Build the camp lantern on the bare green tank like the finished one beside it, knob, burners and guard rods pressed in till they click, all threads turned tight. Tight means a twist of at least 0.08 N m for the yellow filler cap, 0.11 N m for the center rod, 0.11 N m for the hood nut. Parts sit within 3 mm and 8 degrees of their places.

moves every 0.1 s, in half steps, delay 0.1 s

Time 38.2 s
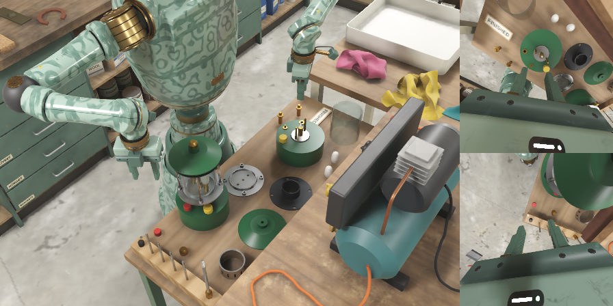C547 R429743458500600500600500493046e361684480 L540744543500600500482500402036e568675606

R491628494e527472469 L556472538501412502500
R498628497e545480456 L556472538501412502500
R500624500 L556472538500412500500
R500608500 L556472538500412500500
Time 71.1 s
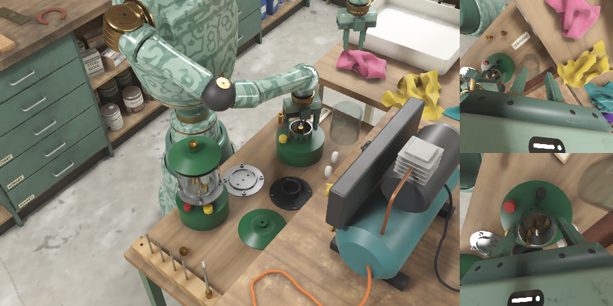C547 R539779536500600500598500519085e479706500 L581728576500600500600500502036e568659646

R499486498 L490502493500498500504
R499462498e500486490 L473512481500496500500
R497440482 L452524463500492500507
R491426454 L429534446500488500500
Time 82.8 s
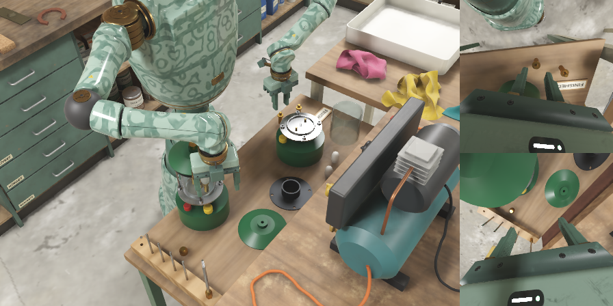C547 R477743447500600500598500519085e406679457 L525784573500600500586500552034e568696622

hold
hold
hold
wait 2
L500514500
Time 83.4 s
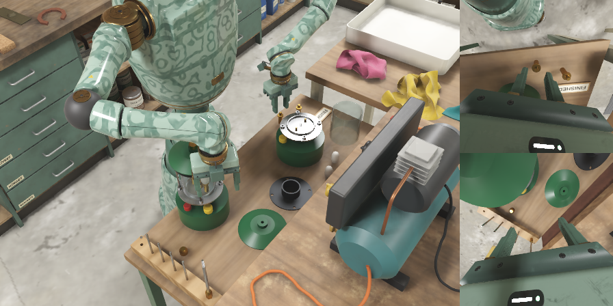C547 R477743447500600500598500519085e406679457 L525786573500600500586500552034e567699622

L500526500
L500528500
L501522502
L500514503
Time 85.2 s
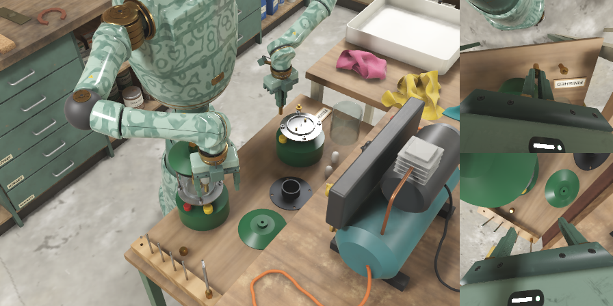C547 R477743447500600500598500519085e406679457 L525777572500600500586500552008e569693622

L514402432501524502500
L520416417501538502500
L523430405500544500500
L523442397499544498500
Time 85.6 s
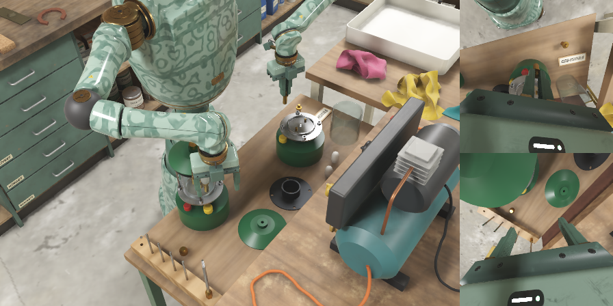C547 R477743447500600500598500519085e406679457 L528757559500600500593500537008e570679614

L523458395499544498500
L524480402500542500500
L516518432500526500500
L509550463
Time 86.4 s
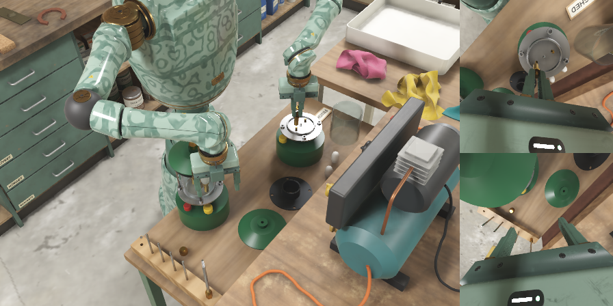C547 R477743447500600500598500519085e406679457 L535757532500600500600500501008e564682596

hold
hold
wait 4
L501502502
L503504500
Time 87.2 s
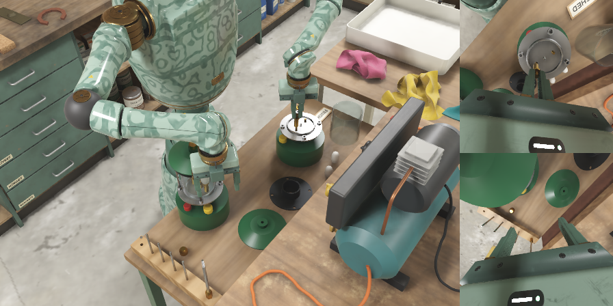C547 R477743447500600500598500519085e406679457 L535759532500600500600500502008e564683596

L501508502
L500510500
L498512501
L498510501
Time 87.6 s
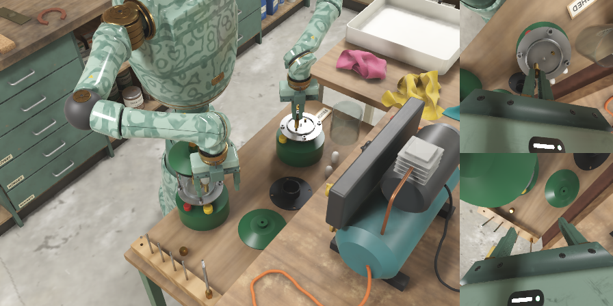C547 R477743447500600500598500519085e406679457 L535760532500600500600500502008e564684596

L500510500
L500510500
L498512501
L500512500
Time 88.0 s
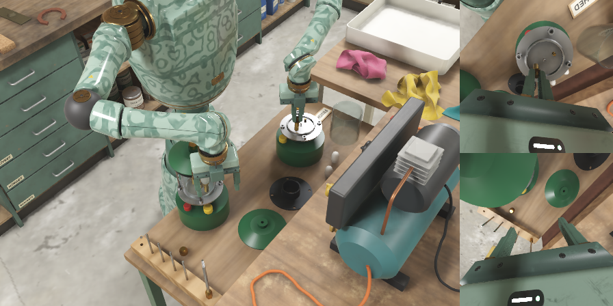C547 R477743447500600500598500519085e406679457 L535763532499600500600501502008e563686596

L501512502
L501518502
L501522502
hold
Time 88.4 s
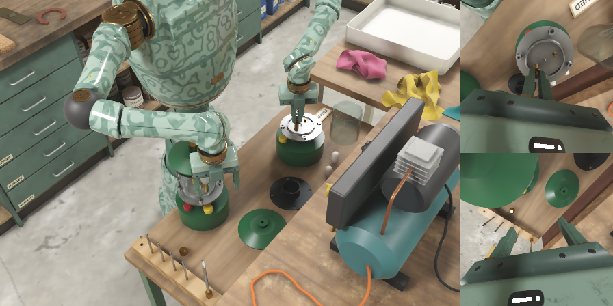C547 R477743447500600500598500519085e406679457 L535763532500600500600500502008e563687596

hold
L502510503
L502500503
L501498502
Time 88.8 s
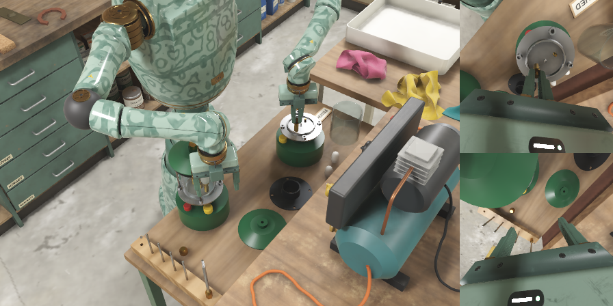C547 R477743447500600500598500519085e406679457 L535763532500600499600500502008e563687596

L501498502502500499516
R498498501
hold
hold
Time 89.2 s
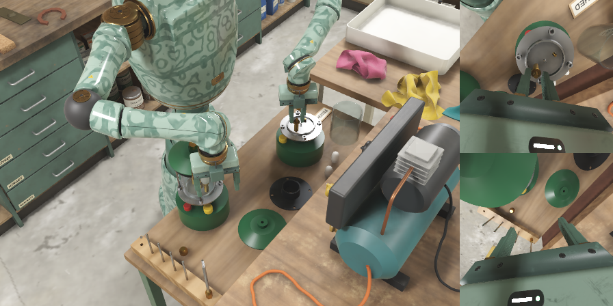C547 R477743447500600500598500519085e406679457 L535763532500600500600500502024e563686595

L500494500
L500472503
L500450510
L504444542500498500500
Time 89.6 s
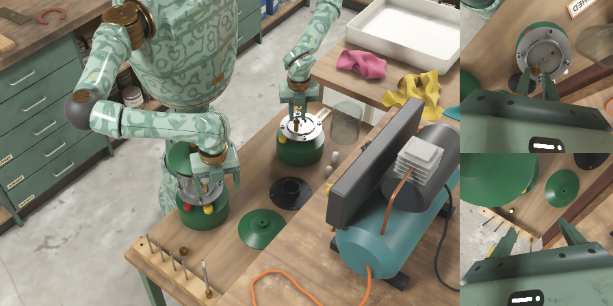C547 R477743447500600500598500519085e406679457 L535760533500600500600500501024e563685596

L509456578500496500504
L514496608500494500500
L516536621500494500505
L517558625501494502500
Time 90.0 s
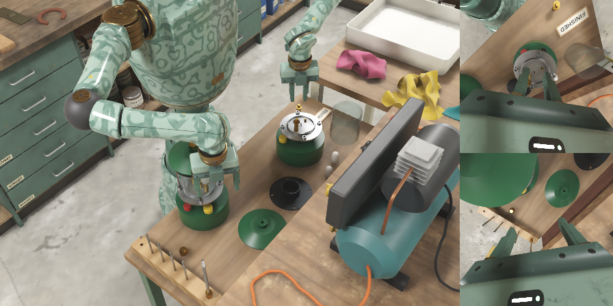C547 R477743447500600500598500519085e406679457 L537755550500600499600500505031e569679609

L516562624501494502503
L515570616502494499500
L513578603502494499500
L510584573
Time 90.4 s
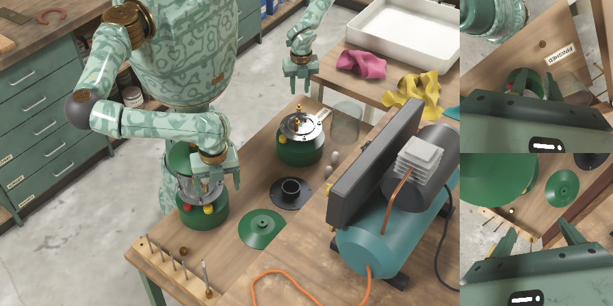C547 R477743447500600500598500519085e406679457 L541769574500600500600500509034e571686633

L506584541
L502568516
L499546506
L501522502
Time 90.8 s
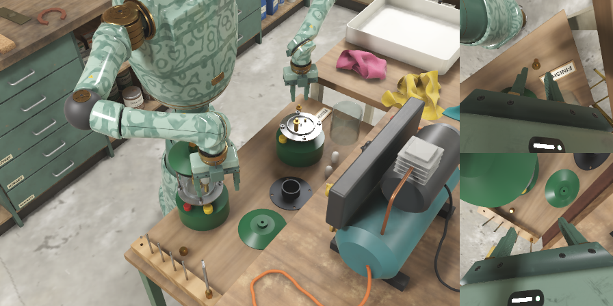C547 R477743447500600500598500519085e406679457 L542784582500600500600500510034e568695641

hold
L500500500
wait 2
L500512500
L500526500
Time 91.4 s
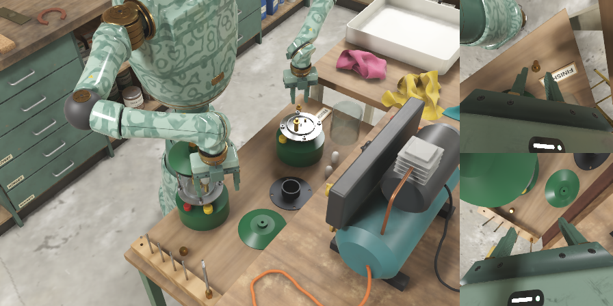C547 R477743447500600500598500519085e406679457 L542786582500600500600500510034e567696640

L498530501
L500522500
L500512500
hold
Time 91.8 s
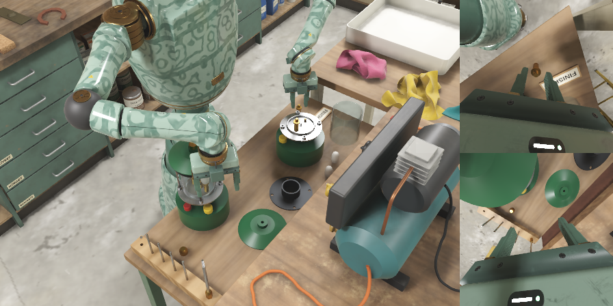C547 R477743447500600500598500519085e406679457 L542792582500600500600500510034e567699639

hold
L498498501500498500466
hold
hold
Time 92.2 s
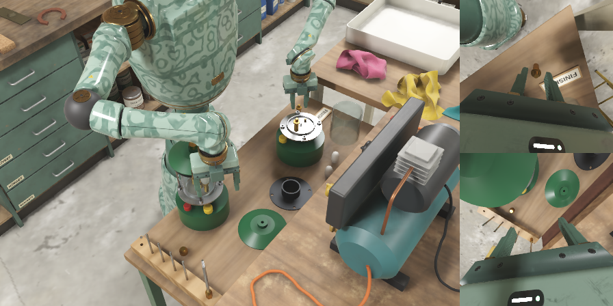C547 R477743447500600500598500519085e406679457 L542792582500600500599500511034e567700639

L500500500
hold
hold
hold
hold
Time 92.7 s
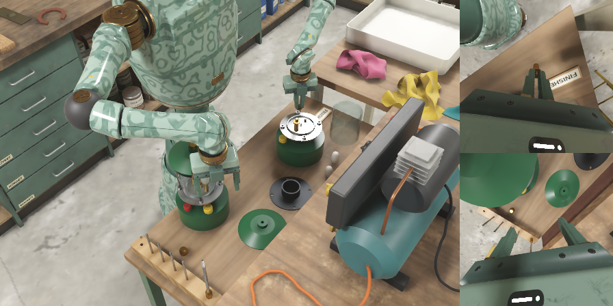C547 R477743447500600500598500519085e406679457 L542792582500600500599500511008e567700639

hold
hold
L500478500
L499452496
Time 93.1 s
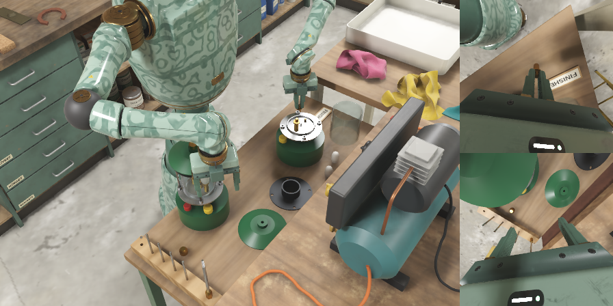C547 R477743447500600500598500519085e406679457 L542792582500600500599500511008e567700639

L499422486
L498402471
L501394452
L501400434
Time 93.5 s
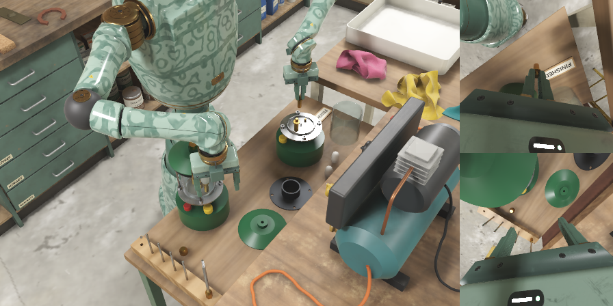C547 R477743447500600500598500519085e406679457 L542778579501600500599500511008e569692640

L500410417
L502422406
L502438396
L502458393498500501500
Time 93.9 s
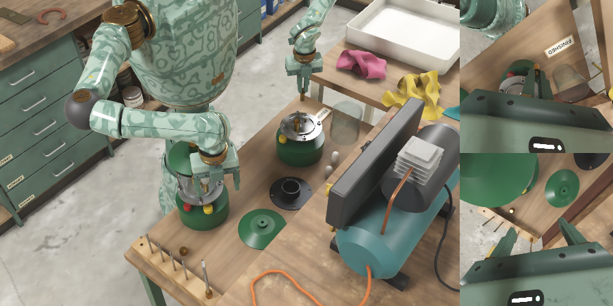C547 R477743447500600500598500519085e406679457 L542759563500600501599500511008e571682626

L500484407
L501508429
L501524462
L500530487
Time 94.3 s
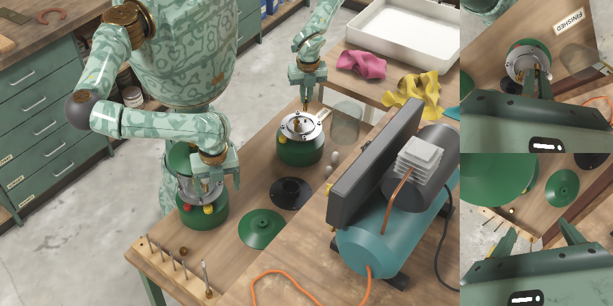C547 R477743447500600500598500519085e406679457 L543754543500600501599500511008e569680608

L500520500
hold
hold
L500500503
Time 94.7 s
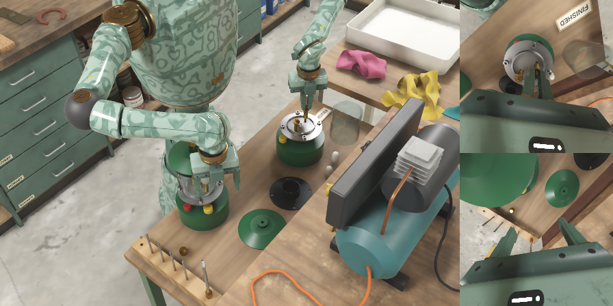C547 R477743447500600500598500519085e406679457 L543758542500600500599500511008e568683607

hold
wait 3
L501502502
L500506503
L500508503
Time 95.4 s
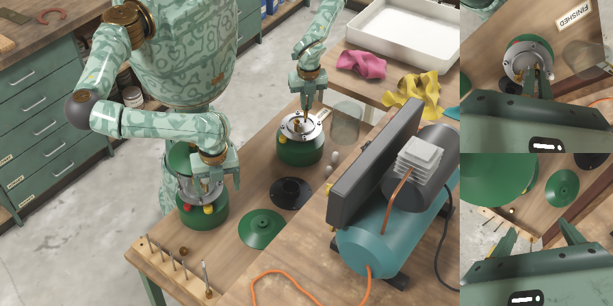C547 R477743447500600500598500519085e406679457 L543759542500600500599500511008e568683607

L498510501
L500510500
L500512500
L498512501
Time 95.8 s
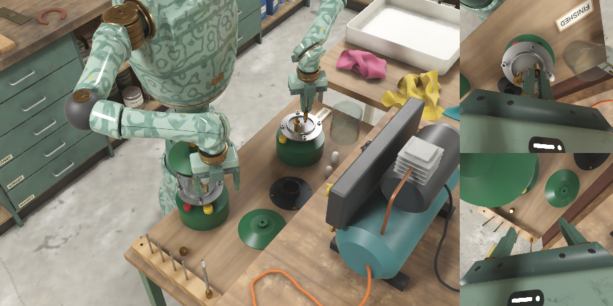C547 R477743447500600500598500519085e406679457 L543761542500600500599500511008e568685607

L498510501
L500510500
L500510500
L498514501
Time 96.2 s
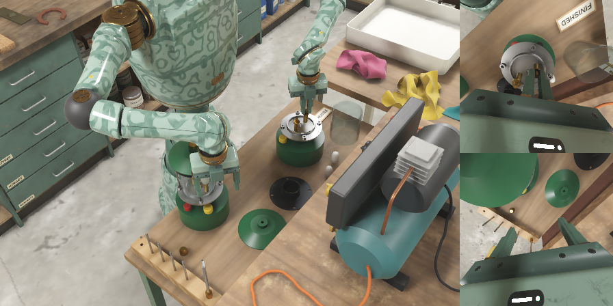C547 R477743447500600500598500519085e406679457 L543763542500600500599500511008e567686607

L498518501
L500524503
hold
hold
